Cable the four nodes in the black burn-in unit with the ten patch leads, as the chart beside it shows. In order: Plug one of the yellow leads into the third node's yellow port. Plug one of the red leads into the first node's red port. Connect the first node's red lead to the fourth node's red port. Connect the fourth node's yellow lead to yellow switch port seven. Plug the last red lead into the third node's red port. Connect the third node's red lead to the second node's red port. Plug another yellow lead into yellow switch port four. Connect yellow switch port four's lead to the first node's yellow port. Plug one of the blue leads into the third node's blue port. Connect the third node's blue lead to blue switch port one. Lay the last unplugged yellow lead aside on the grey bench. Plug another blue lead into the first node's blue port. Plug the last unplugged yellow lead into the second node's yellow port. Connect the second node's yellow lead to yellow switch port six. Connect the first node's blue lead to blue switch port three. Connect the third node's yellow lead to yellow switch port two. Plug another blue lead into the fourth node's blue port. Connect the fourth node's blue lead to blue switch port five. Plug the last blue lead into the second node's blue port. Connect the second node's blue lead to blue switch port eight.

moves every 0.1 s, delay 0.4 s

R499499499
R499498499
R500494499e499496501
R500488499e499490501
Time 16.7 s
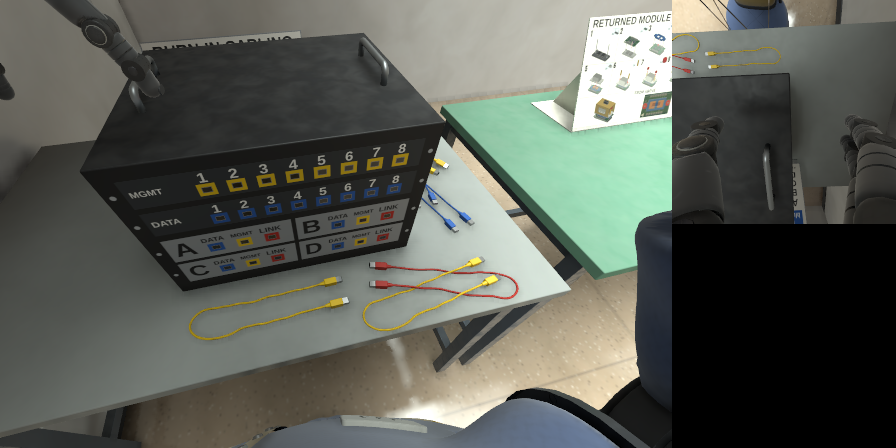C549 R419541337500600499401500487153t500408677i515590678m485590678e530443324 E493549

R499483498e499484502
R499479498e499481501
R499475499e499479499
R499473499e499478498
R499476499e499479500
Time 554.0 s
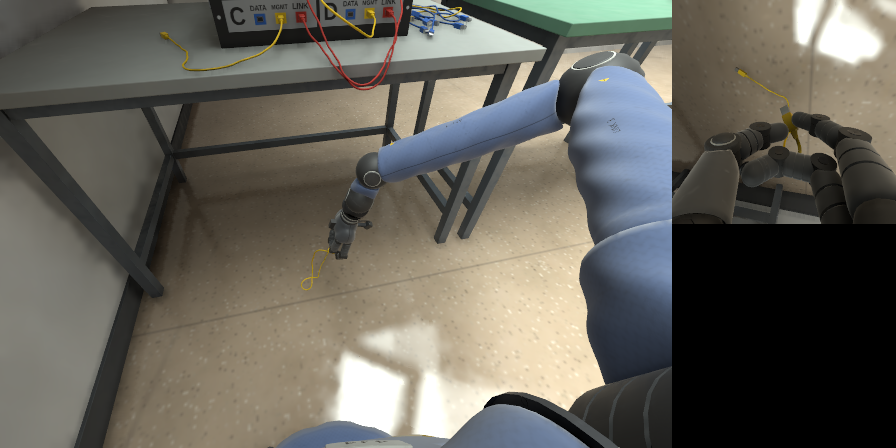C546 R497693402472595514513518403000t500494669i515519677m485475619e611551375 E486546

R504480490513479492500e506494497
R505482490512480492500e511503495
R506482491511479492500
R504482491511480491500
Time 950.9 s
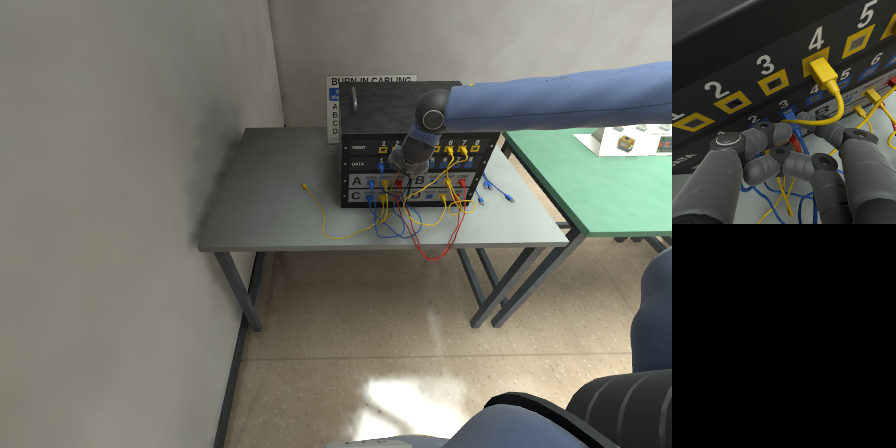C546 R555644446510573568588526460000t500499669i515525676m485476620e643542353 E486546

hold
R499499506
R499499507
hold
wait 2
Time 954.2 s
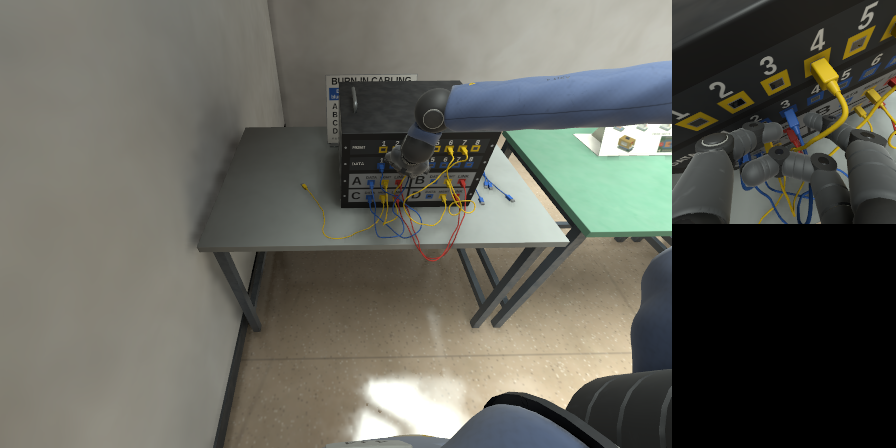C546 R554643445510572568588526460000t500487669i515535678m485475619e644542352 E486546

R500486450
R500486450
R500486451
R500486454e501489498
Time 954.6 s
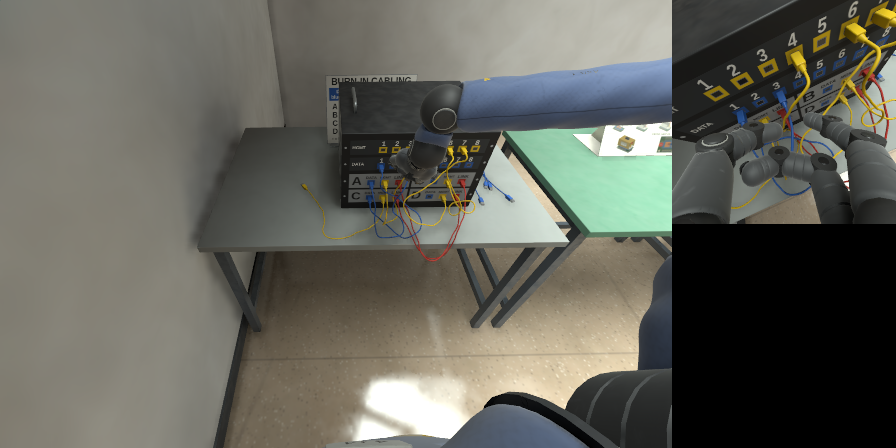C546 R555635427509572569588527461000t500487669i515535678m485475619e648538349 E486546

R500489463e497483500
R499492473e495480501
R499496485e497487500
hold
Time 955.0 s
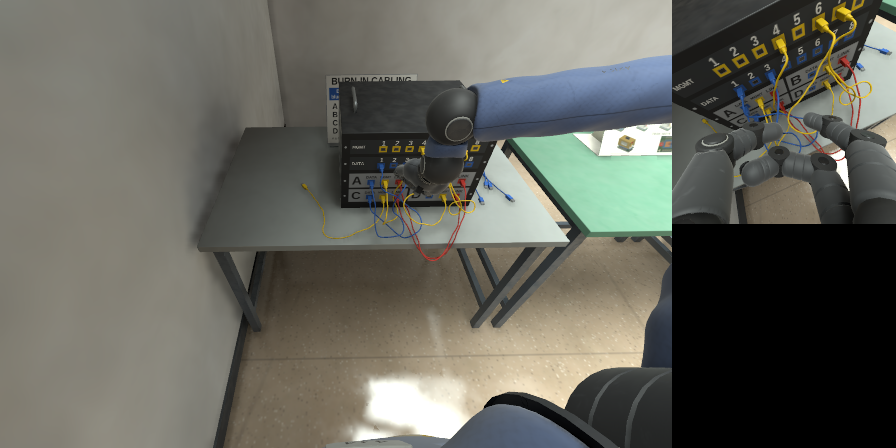C546 R555629407508572569588527461000t500487669i515535678m485475619e649534346 E486546

hold
hold
R489499500499497500500e501497498
R477501502498494501500e497497501
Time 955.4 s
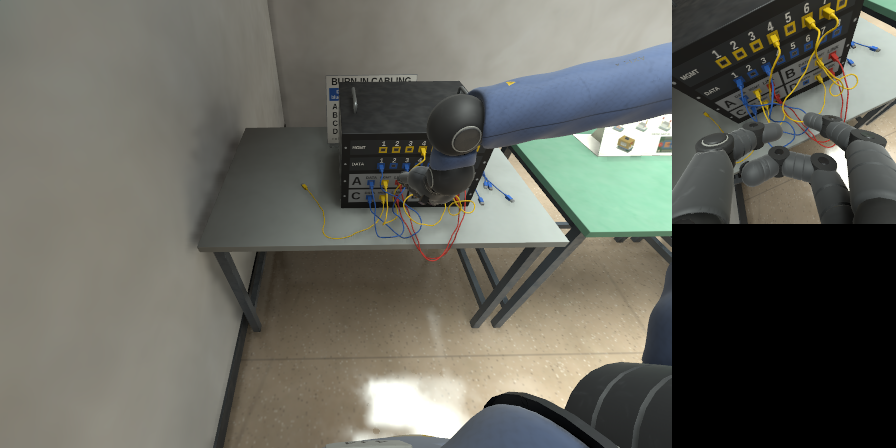C546 R556627398509572569588527461000t500487669i515535678m485475619e647527347 E486546

R462504505496491501500e495502506
R452507508495488502500e491508509
R444509511494487502500
R440511514494487503500
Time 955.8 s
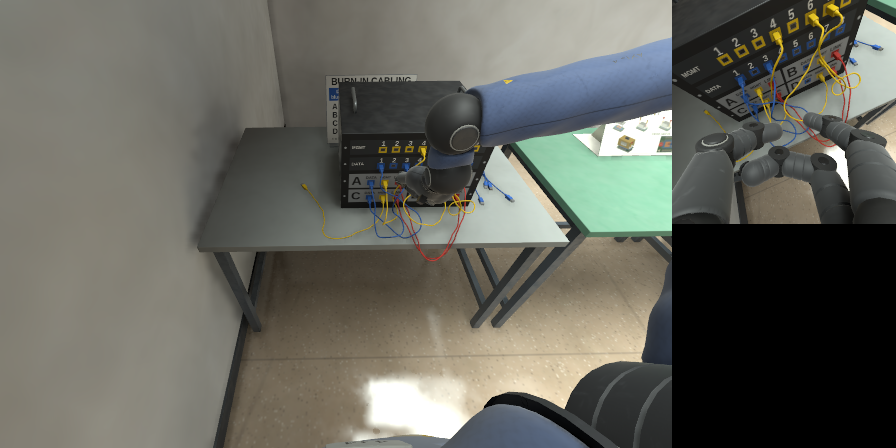C546 R553627398507573568589526462000t500487669i515535678m485475619e646525347 E486546

R439513516495488503500e479513519
R439515518496489503500e474513521
R441516520497490503500e472515521
R442519523498491502500e471518521
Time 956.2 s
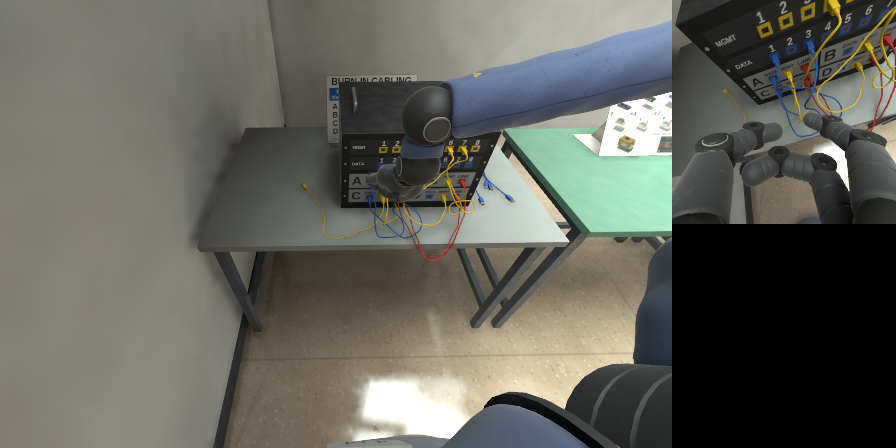C546 R532631402495578562593525475000t500487669i515535678m485475619e637525354 E486546

R446520528499492502500e470521520
R449522533500493502500e472525518
R455523538502494502500e473524516
R459525543503495502500e473526515
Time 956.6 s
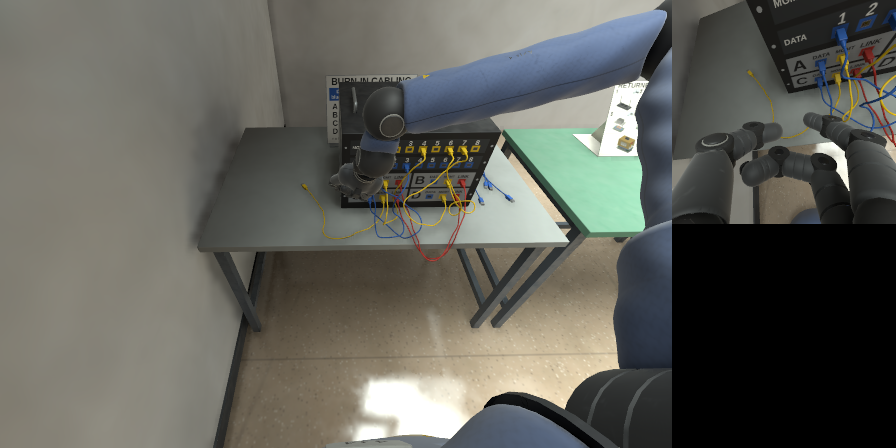C546 R507639411485581556595527487000t500487669i515535678m485475619e623529365 E486546

R464526546504496502500e476526512
R468526548505497502500
R473528550506497502500
R476530551507498502500
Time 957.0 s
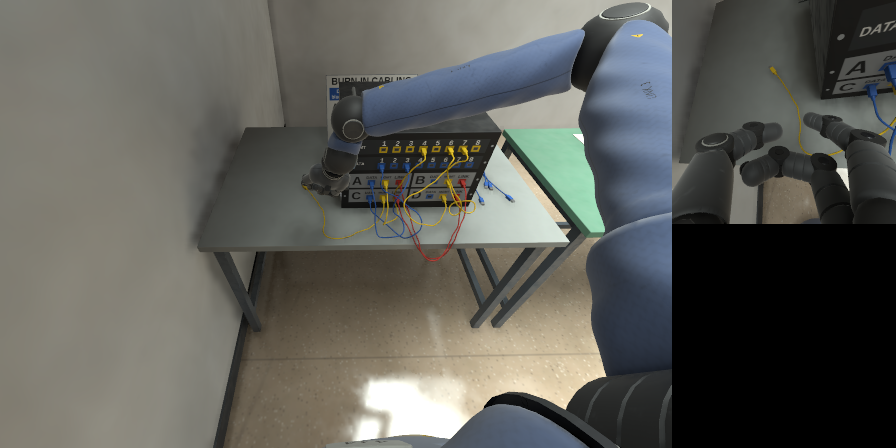C546 R486649426479581555596528496000t500487669i515535678m485475619e607536374 E486546

R482532552508499502500e477530508
R487532552508499502500e478528506
R492530549508500502500
R496529545509501502500
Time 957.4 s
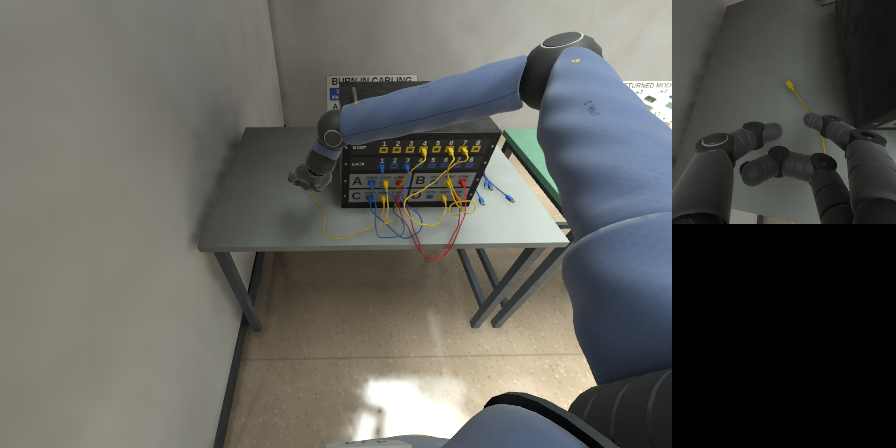C546 R473662447475577558596529502000t500487669i515534678m485475619e594546380 E486546

R499523534508501501500
R500515523506501501500
R501506511
R501501503
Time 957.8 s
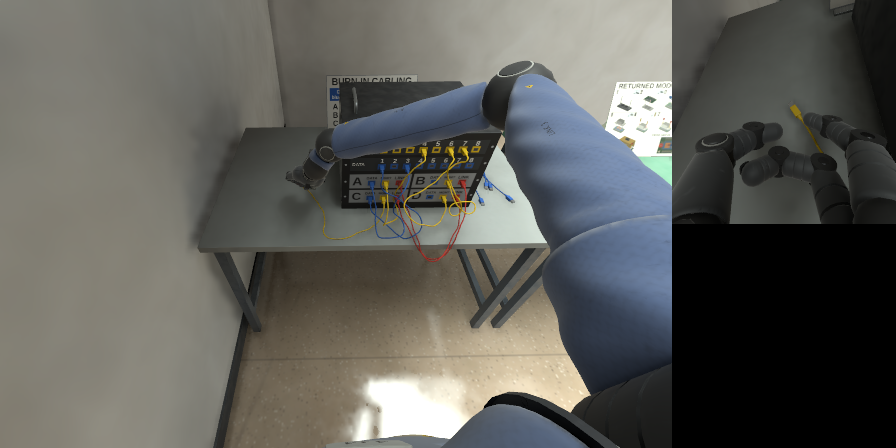C546 R467676469473571565595531505000t500487669i515534678m485475619e584558382 E486546

R501498500501500500500
hold
hold
hold
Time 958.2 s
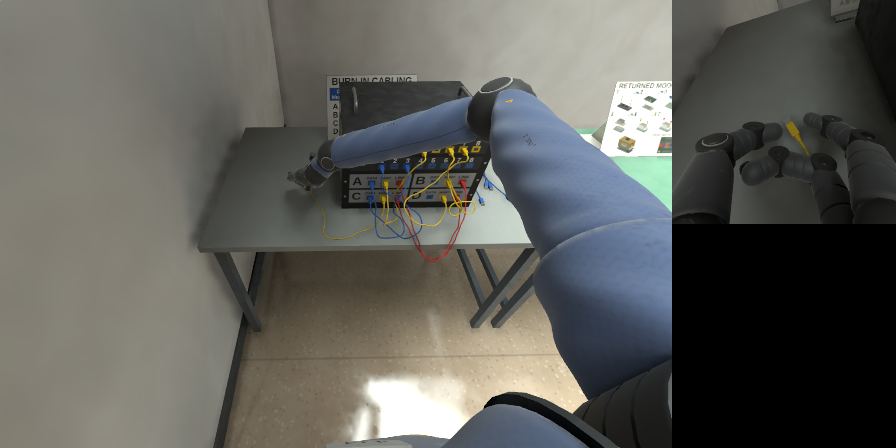C546 R467682478473567570595531506000t500487669i515534678m485475619e579565383 E486546

Rt500487501i500489501
hold
Rt500488501i500488500
hold
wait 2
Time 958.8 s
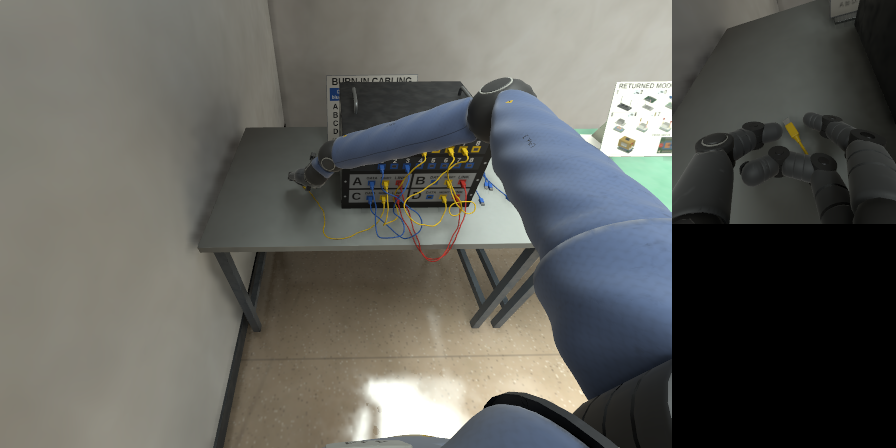C546 R467682478473566570595531506000t500484669i515533678m485475619e579565383 E486546

hold
hold
hold
R500506499
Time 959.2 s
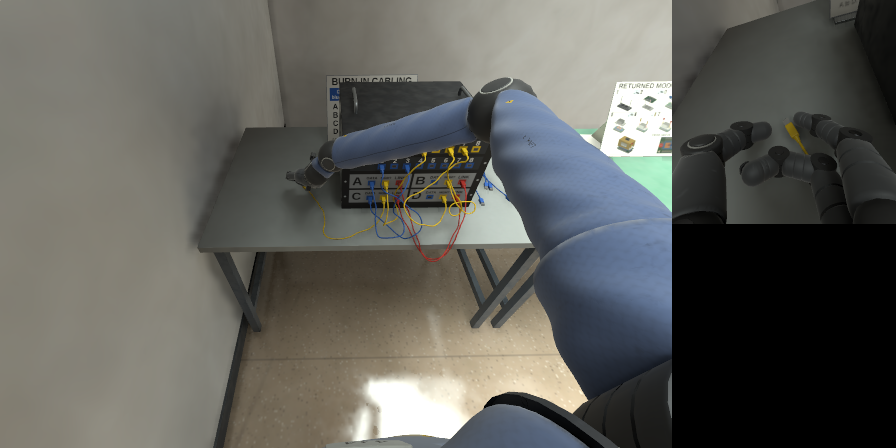C546 R467682478473566570595531506003t500473670i515521678m485475619e579565383 E486546

R501513500500499500500
R501517500
R501516499
R500514498
R499509499
R499504498
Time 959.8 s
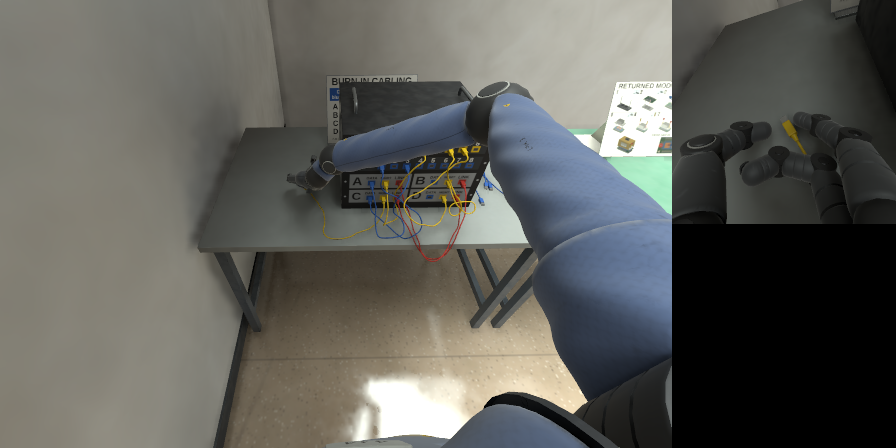C546 R467686479473566570595531507003t500473670i515521678m485475619e579567383 E486546

hold
hold
hold
R499500499
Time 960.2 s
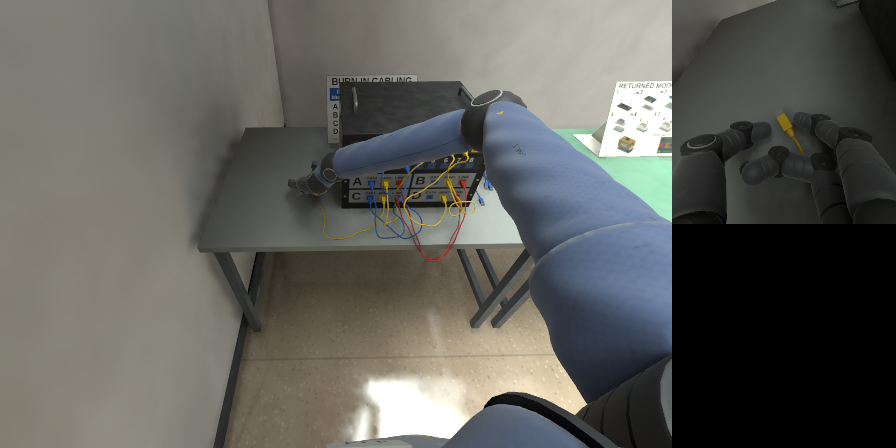C546 R467691478473566570595531507003t500473670i515521678m485475619e577570383 E486546

R499502499
hold
hold
hold
R500499499i500500501
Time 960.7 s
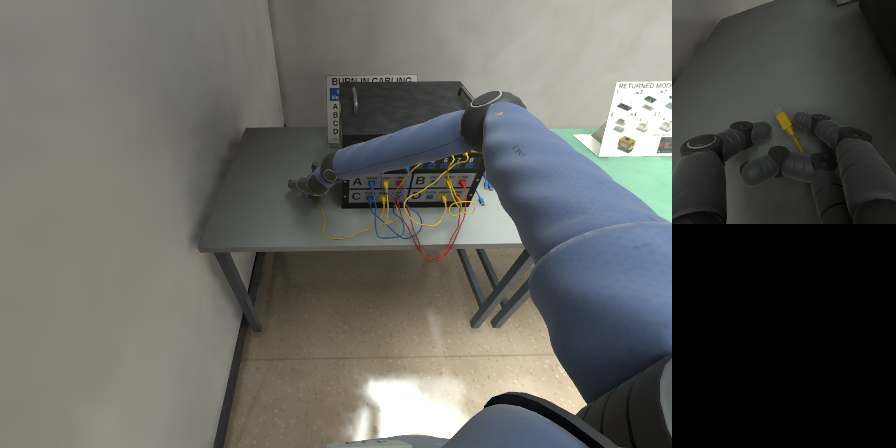C546 R467692478473566570595531507003t500473670i515521678m485475619e577571383 E486546

R500500499
hold
R499500499i500502501
Ri500504501
Ri500505501
Rt500514498i500504501
Rt500518498i500496501
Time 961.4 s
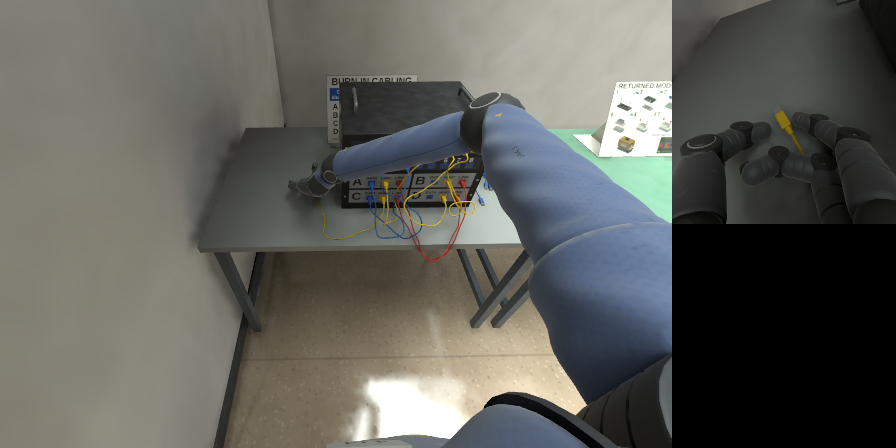C546 R468693479473566570595531507002t500473670i515519678m485475619e577571383 E486546

Rt500518497i500482492
Rt500518496i500482492
Rt500519493
Rt500521489i500486494
Rt500519489i500483493
Rt500516490i500480492
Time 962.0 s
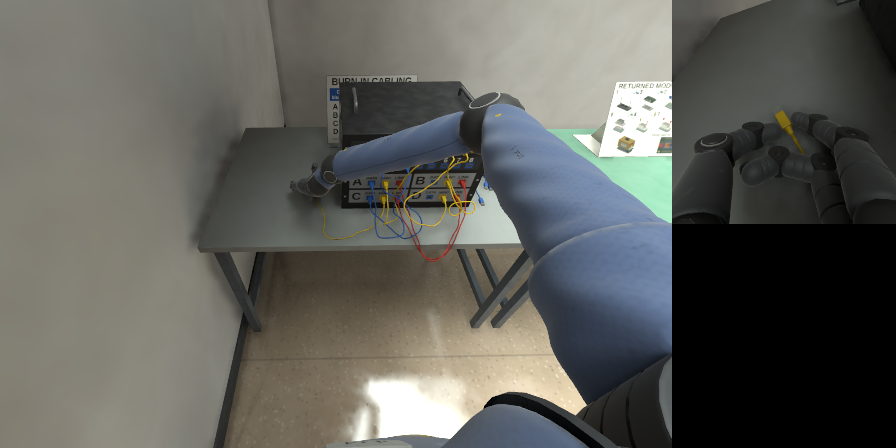C546 R468693479473566570595531507000t500486668i515518678m485475619e577572383 E486546

hold
hold
R500490497
R501479493
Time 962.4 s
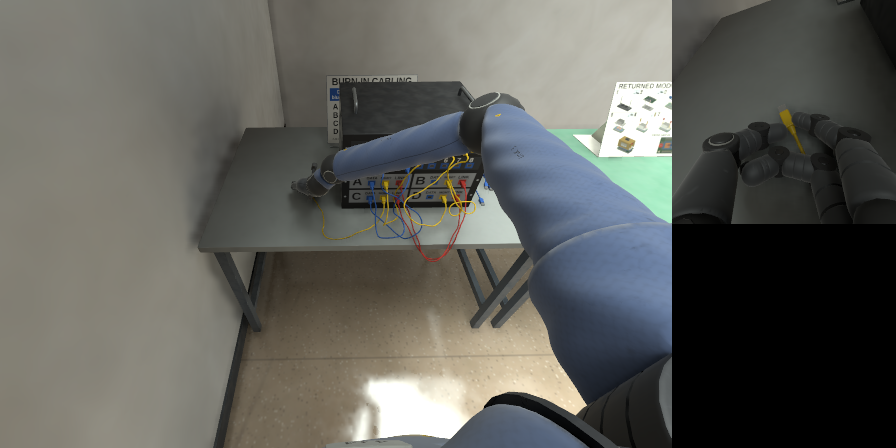C546 R467693478473566570595532507000t500493669i515519677m485475619e577571383 E486546

R502466486
R503460477499500500500
R505460468498500500500e521476497
R507465461497501500500e521478496
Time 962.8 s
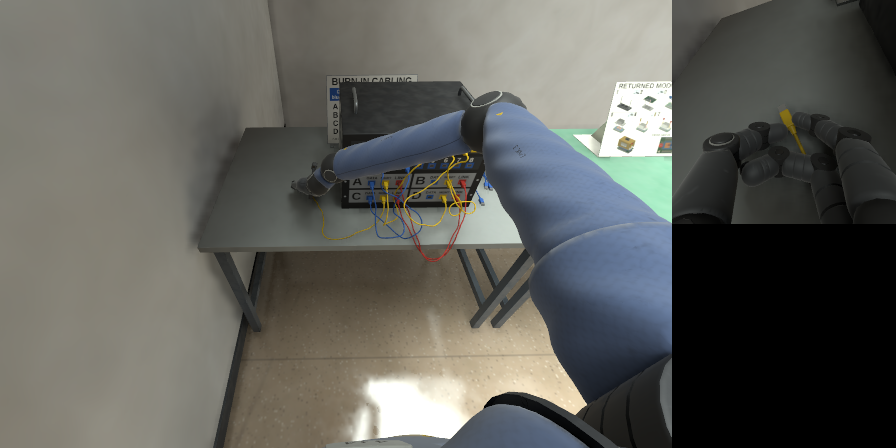C546 R468690478473566570595532507000t500493669i515519677m485475619e578571383 E486546

R509469456496501499500e521479496
R509471455495501499500e520482496
R510472456495501499500e519484495
R512472456496502499500e517483495
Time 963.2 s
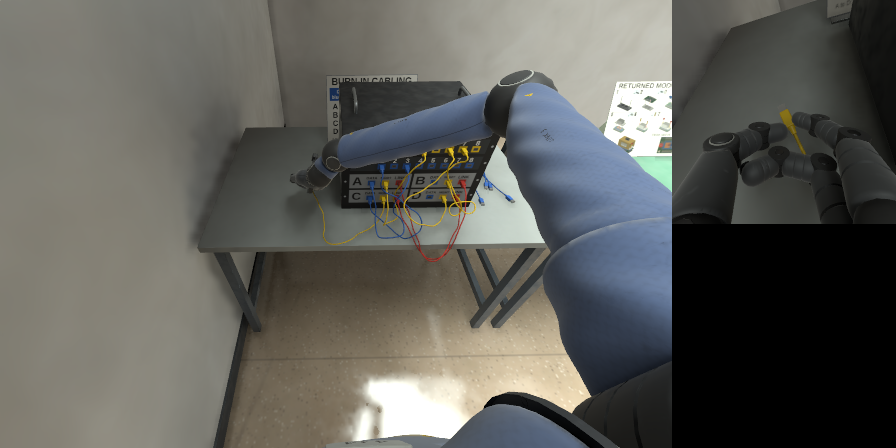C546 R470676467472567569594532506000t500493669i515519677m485475619e586561382 E486546

R514471457497503499500e516481493
R517470458497503499500e517480493
R521470460497504499500e518481492
R524469463497505499500e517480492
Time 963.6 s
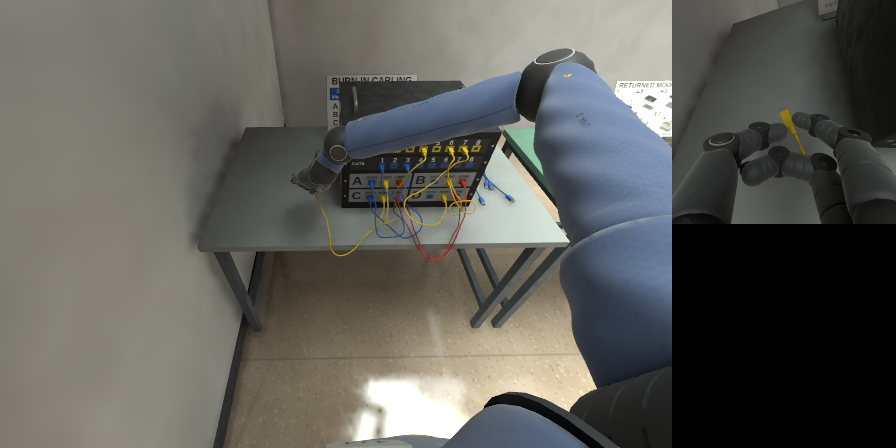C546 R474665451474571565595532504000t500493669i515519677m485475619e595552380 E486546

R527470465497505499500e516479492
R529470467498506498500
R531471469499507498500
R533470471499508498500
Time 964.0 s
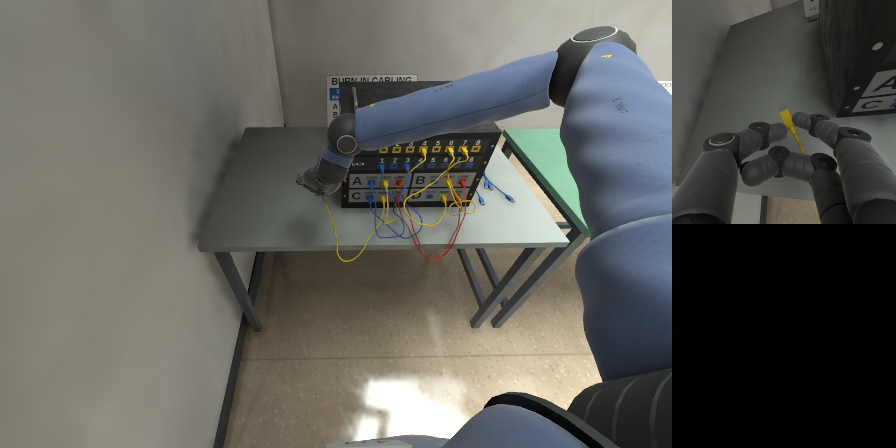C546 R483651431477573564595532498000t500493669i515519677m485475619e603544377 E486546

R536472474499508498500
R539473476499508498500e519478486
R543476481499508498500e524481483
R546478485500508498500e530485480
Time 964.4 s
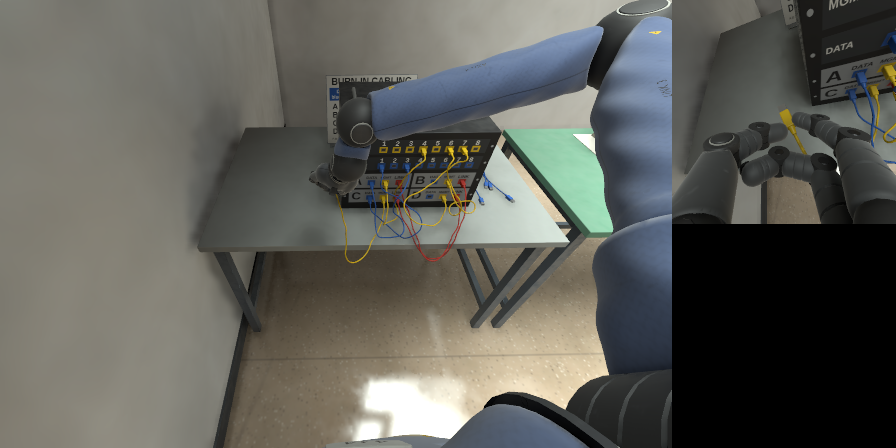C546 R496639418483575564594531489000t500493669i515519677m485475619e611534372 E486546

R548482490500508499500e534493477
R550485494501509499500e536494475
R551488500502509499500e535487472
R548491505504509499500e531490474
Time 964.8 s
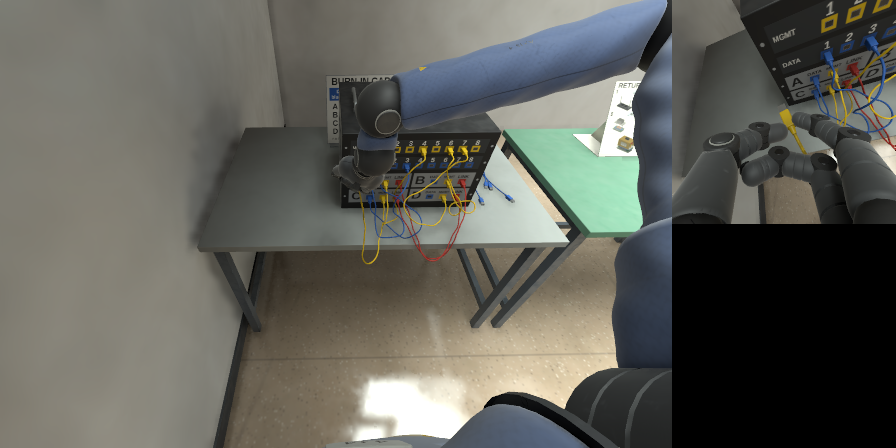C546 R513629409491575565593530479000t500493669i515519677m485475619e620526366 E486546

R540497514507509500500e524504482
R530503522508508500500
R518506526506505499500
R508506525504503499500
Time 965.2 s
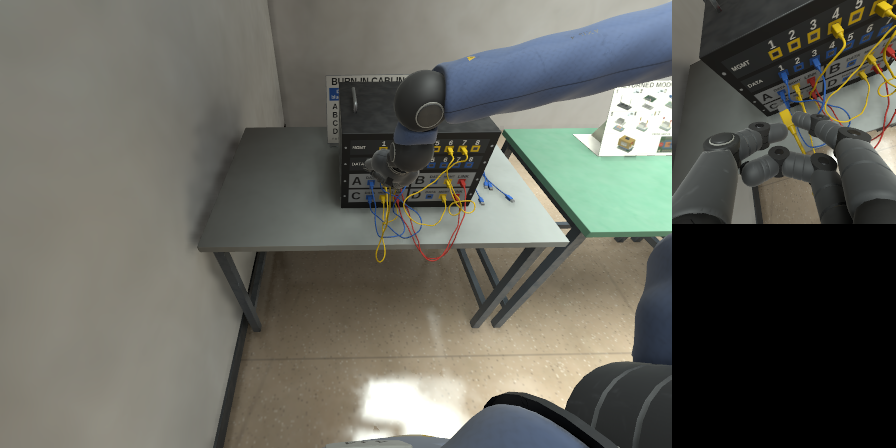C546 R535623408498573568590531469000t500493669i515519677m485475619e634521356 E486546

R502504524e507518499
R499504523
R499505523
R498504523
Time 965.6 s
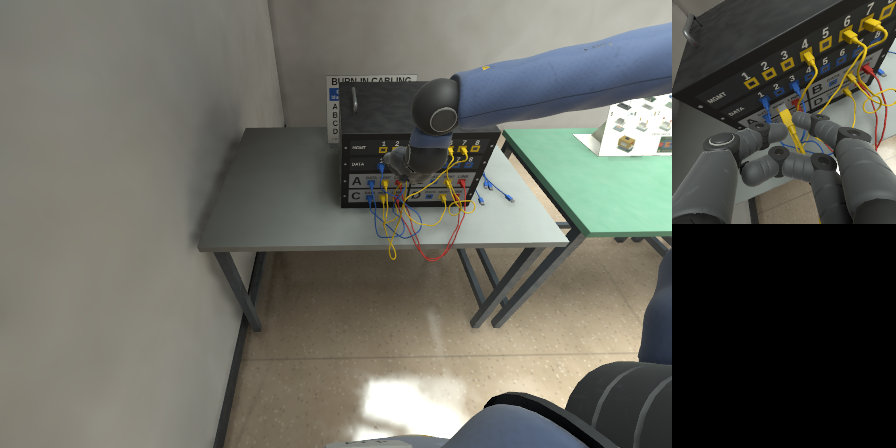C546 R546625418505567574587534464000t500493669i515519677m485475619e641523351 E486546

R498503522
R498503518
R499502510
hold
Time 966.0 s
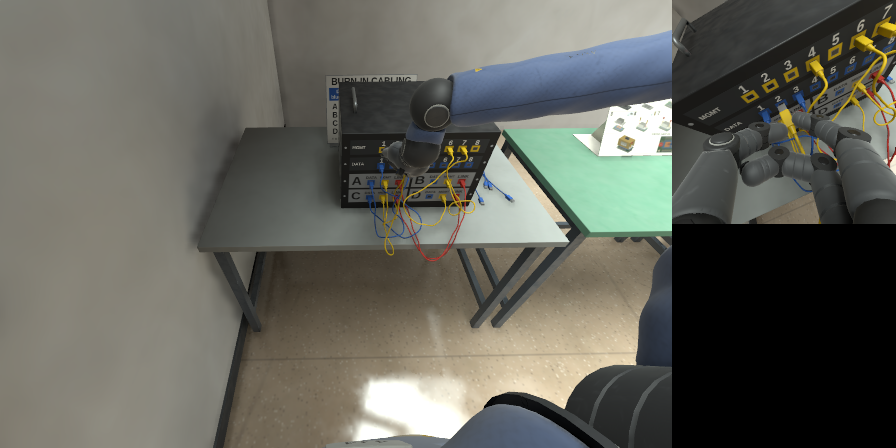C546 R547627429506566575587534463000t500493669i515519677m485475619e642528352 E486546

hold
hold
R498498498
hold
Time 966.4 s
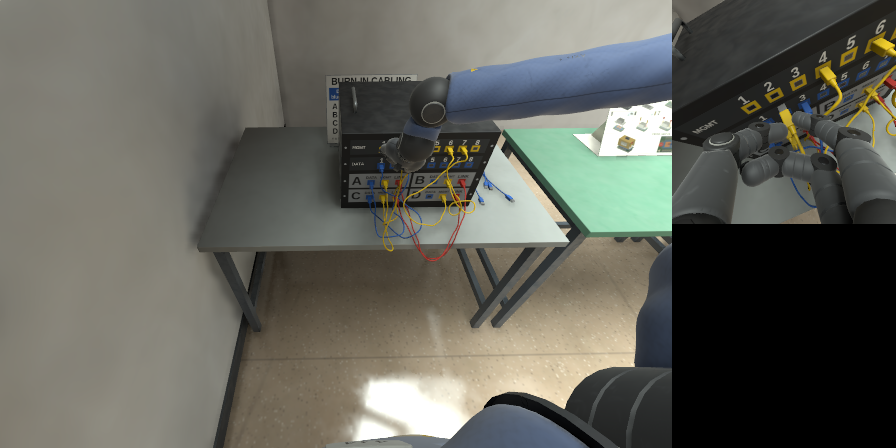C546 R546629436506566575587534463000t500493669i515519677m485475619e642531352 E486546

hold
R498498503
R497499507500501499500
R496499509499501498500
R496499509499501498500
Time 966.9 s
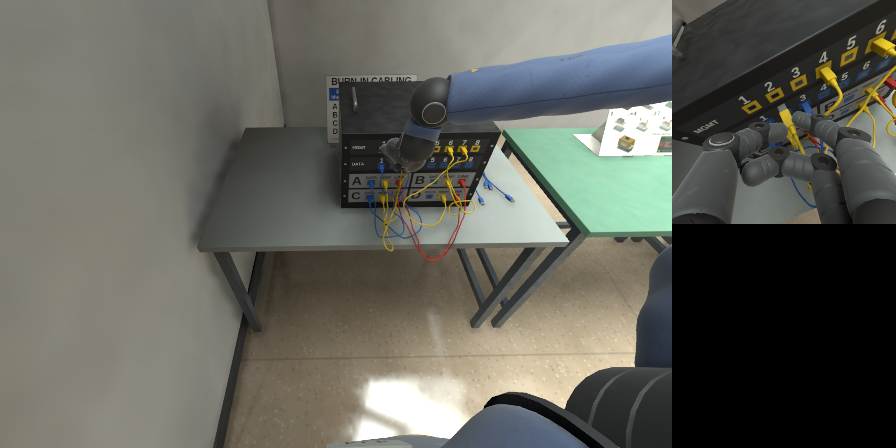C546 R546629436505566575587534464000t500493669i515519677m485475619e642531352 E486546

R498499505
hold
R499498498
hold
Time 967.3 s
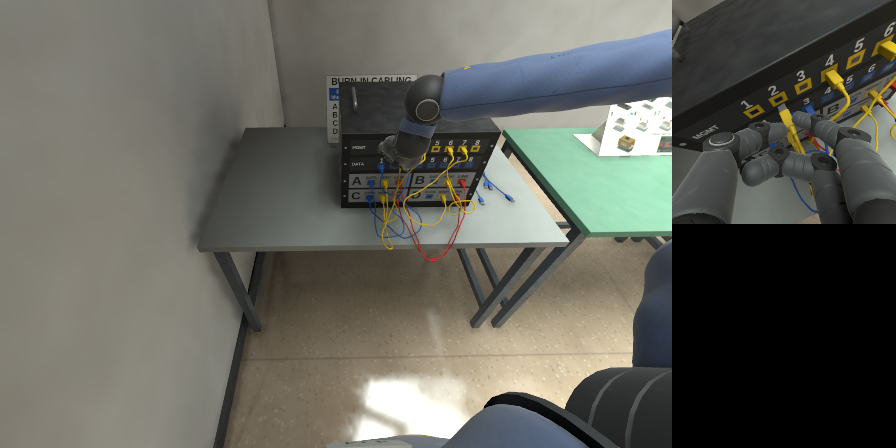C546 R545629439507567574587532463000t500493669i515519677m485475619e639531354 E486546

hold
hold
hold
R499498500500500499500
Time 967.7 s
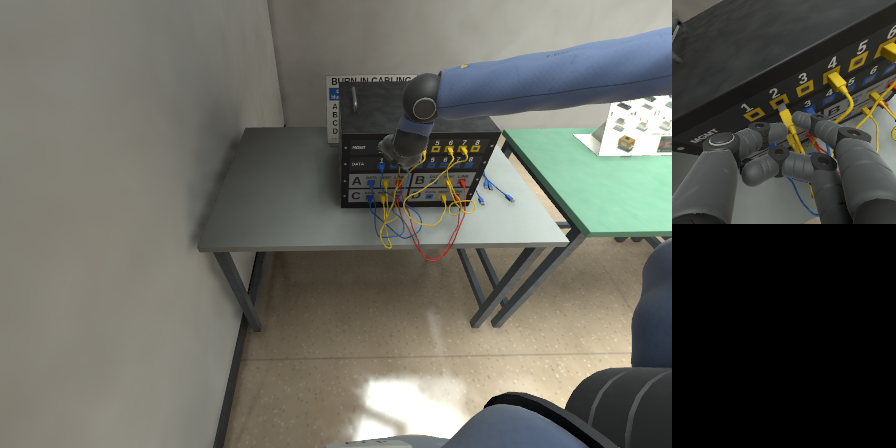C546 R545629440508567574587532462000t500493669i515519677m485475619e638531355 E486546

R499498501
R499498501501500499500
R500498501
R500498501
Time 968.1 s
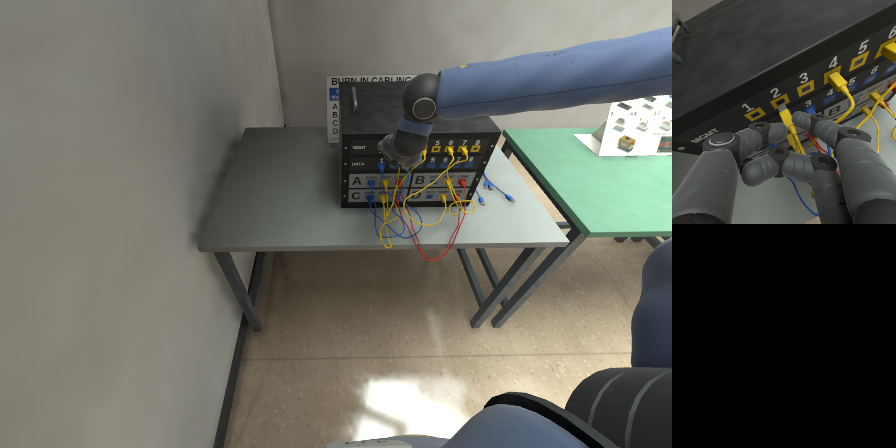C546 R545630441508567574587532462000t500493669i515519677m485475619e638530355 E486546

R499498501
R499498501500500501500
R499498501500500502500
R500498501500500503500
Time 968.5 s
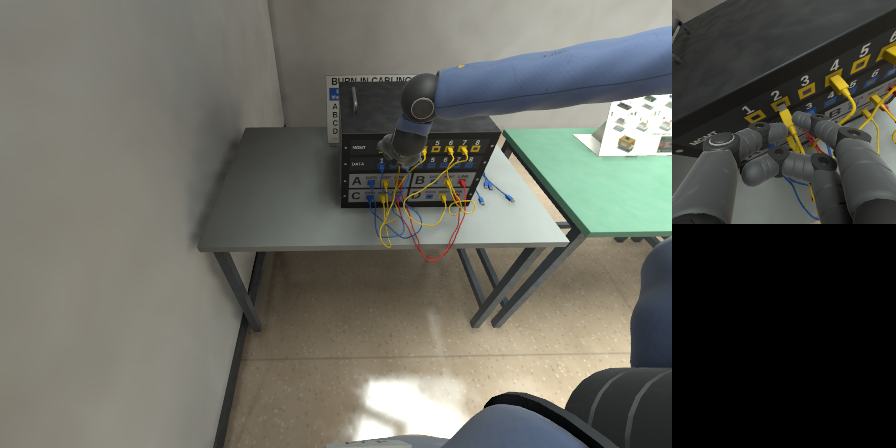C546 R545629442509566574587531462000t500493669i515519677m485475619e637530356 E486546

R499498501500500501500
R499499501500500498500
R498499501500500496500
R498499501500500495500
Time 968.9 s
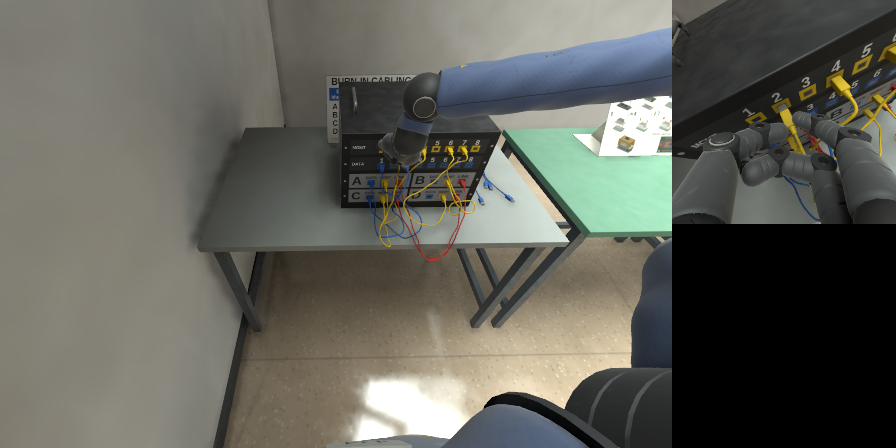C546 R545629443507566574587533462000t500494668i515520677m485475619e638531355 E486546

R499499501500500496500
hold
R500498500500501500500
R500498501500501502500
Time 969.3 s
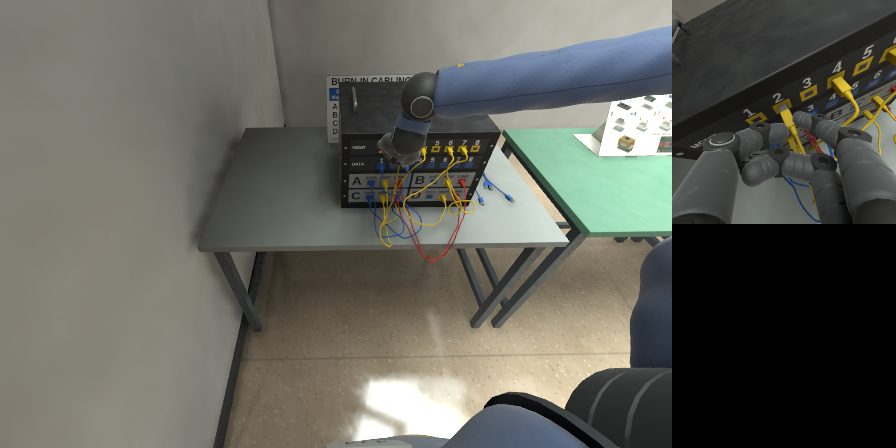C546 R545629443509566574588530462000t500495668i515520677m485475619e637531356 E486546

R500498501500500503500
hold
hold
hold
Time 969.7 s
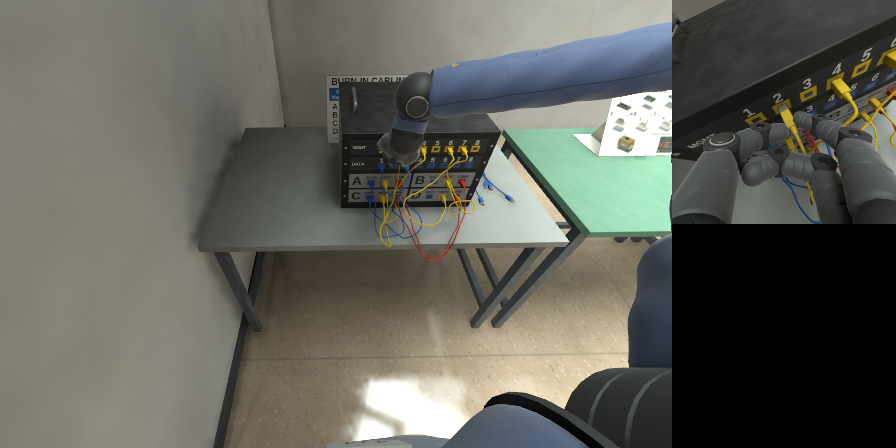C546 R545629443511566574588529462000t500495668i515521677m485475619e635530358 E486546

hold
R499498501
hold
hold
R499498501500500501500
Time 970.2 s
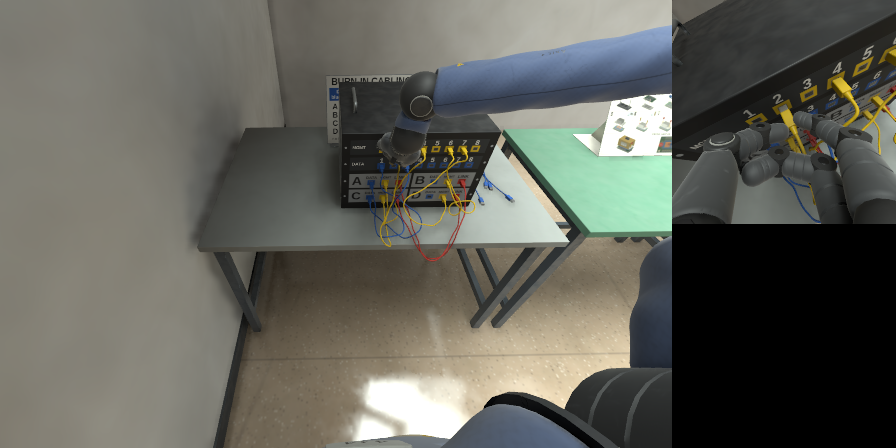C546 R545629443509567574587531462000t500495668i515521677m485475619e637531356 E486546

R499498501500500502500
R500498501500500503500
hold
hold
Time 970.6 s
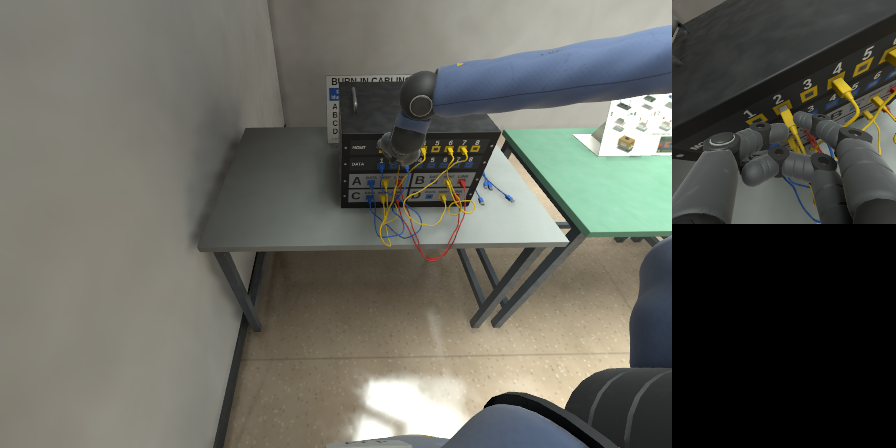C546 R545629443509567574587531462000t500495668i515521677m485475619e637531357 E486546

R499499501501500497500
R498499501501500495500
R498499501500500497500
R499499501500500501500
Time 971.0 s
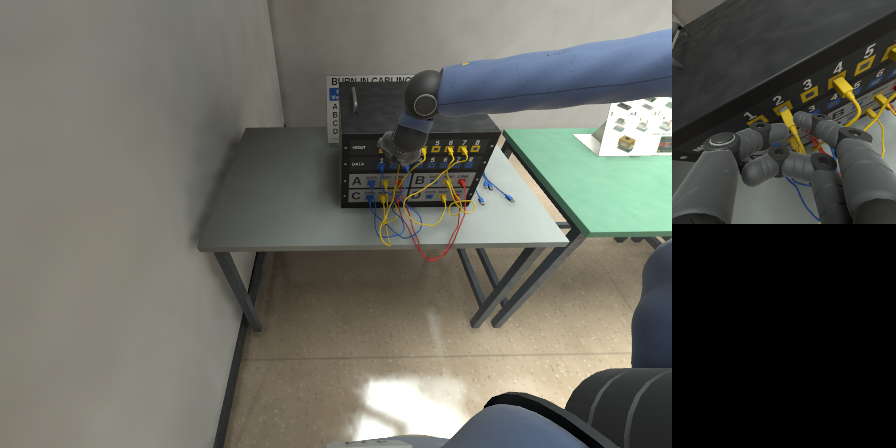C546 R545629444507567574586533462000t500495668i515521677m485475619e639532355 E486546

R500498501
hold
hold
hold
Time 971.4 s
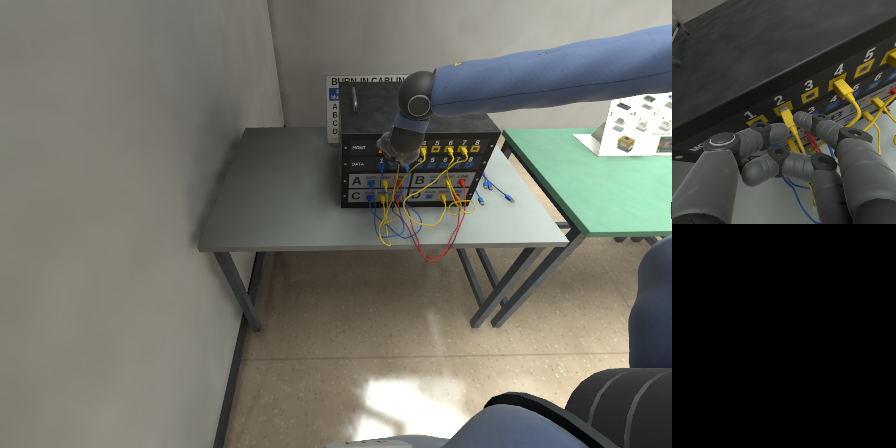C546 R545629444509566574587530462000t500495668i515521677m485475619e636531357 E486546

R499499503
R498499506
hold
hold
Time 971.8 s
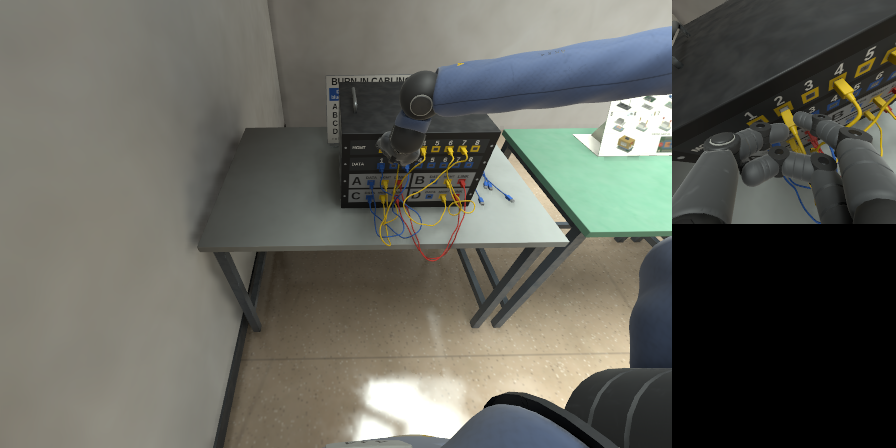C546 R545629444509566574587532462000t500495668i515521677m485475619e637531357 E486546

R500499502
hold
hold
R499498504
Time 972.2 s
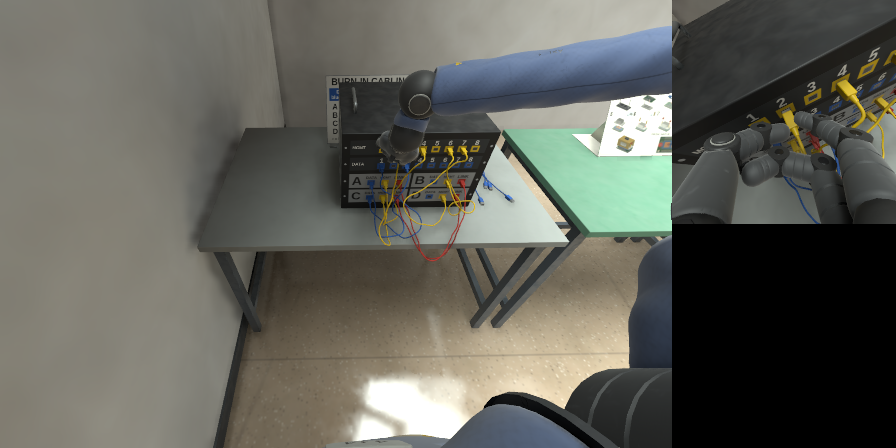C546 R545629445509566574587531462000t500496667i515522678m485475619e636531357 E486546

R499498505
R499498505
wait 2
R500499506
R499499507
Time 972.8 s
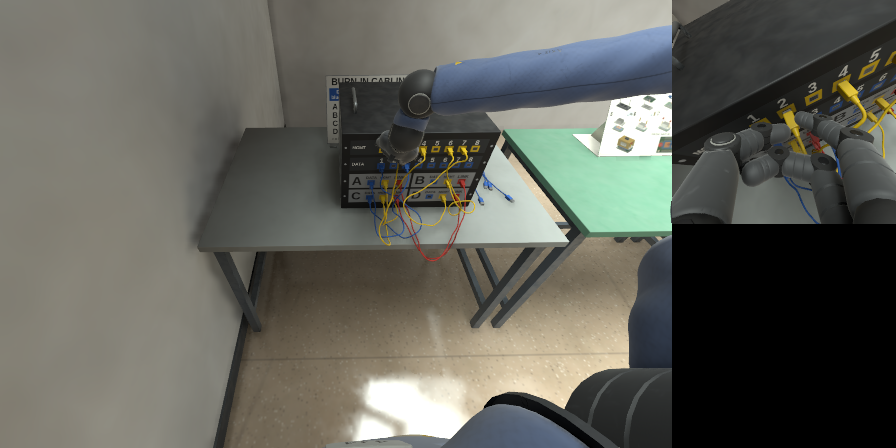C546 R544629446509566574587531462000t500497666i515523678m485475619e636531358 E486546

R499499506
hold
hold
R499498497
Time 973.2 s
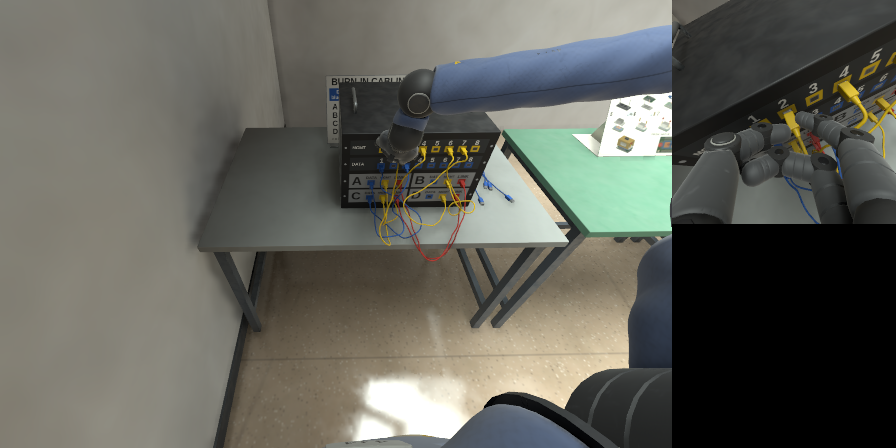C546 R544629447509566574587531462000t500497666i515523678m485475619e636531358 E486546

R499498493
R499499493
R499498494
hold
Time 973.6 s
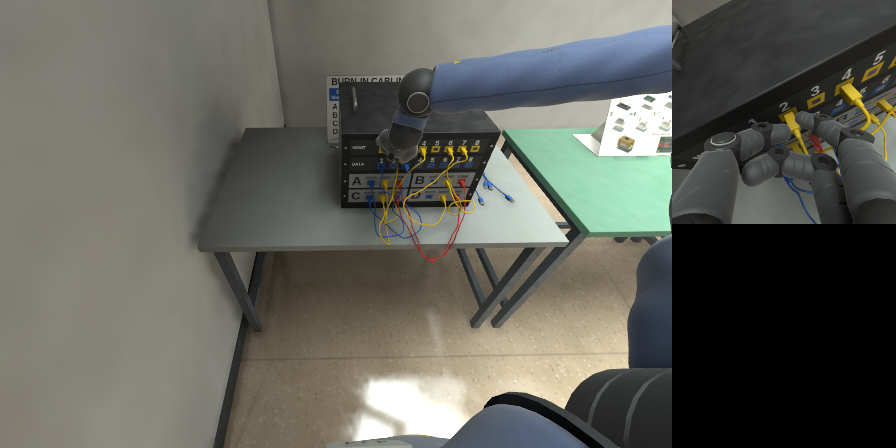C546 R544629447509566574587531462000t500497666i515523678m485475619e636531358 E486546

hold
Rt500486502i500511499
Rt500489500i500509498
Rt500489500
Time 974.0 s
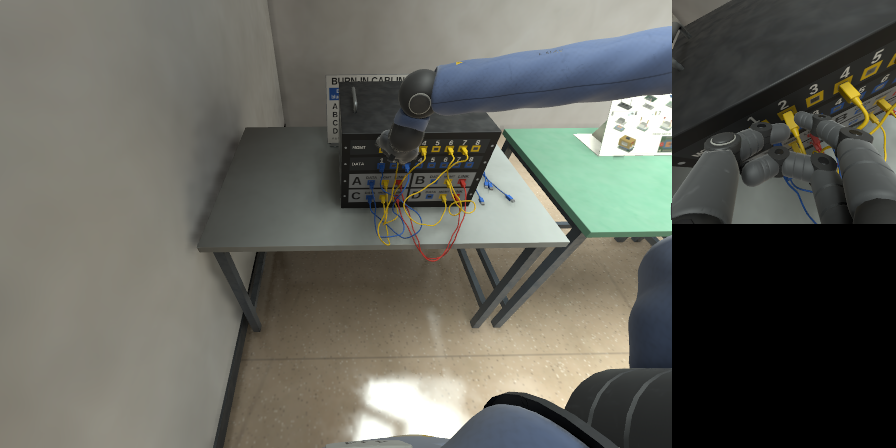C546 R544629446509566574587532462000t500496667i515522678m485475619e636531356 E486546

Rt500495500i500512500
Rt500500501i500507501
Rt500502500i500503501
Rt500503501i500499501
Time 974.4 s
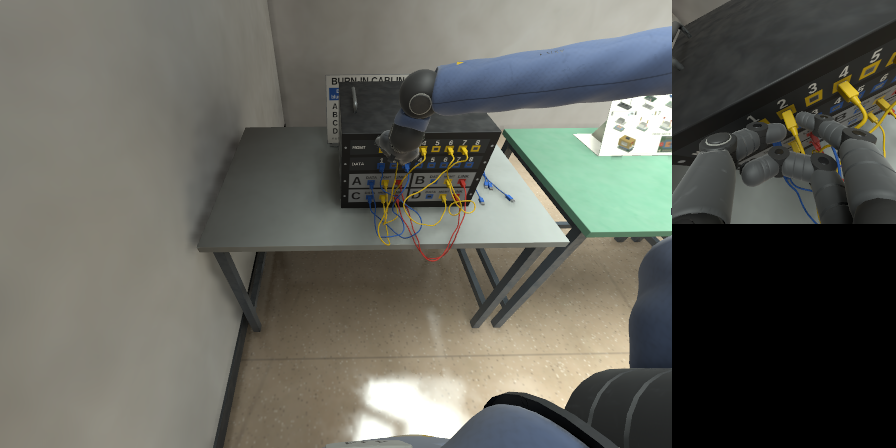C546 R544629445508566574587532462000t500488668i515527677m485475619e636531356 E486546

hold
hold
R499493492
R499488484
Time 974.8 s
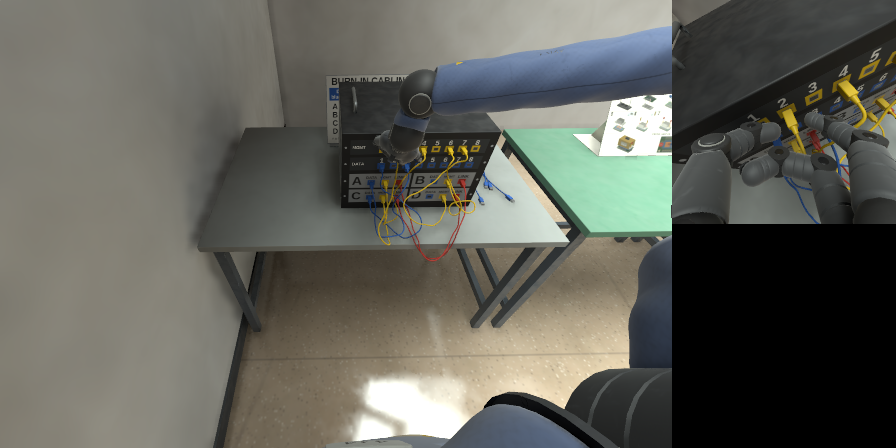C546 R544629445508566574587532462000t500485668i515536677m485475619e636531357 E486546

R499482474
R499480467500500500500e507489492
R499480462e506486492
R499482462e501480494
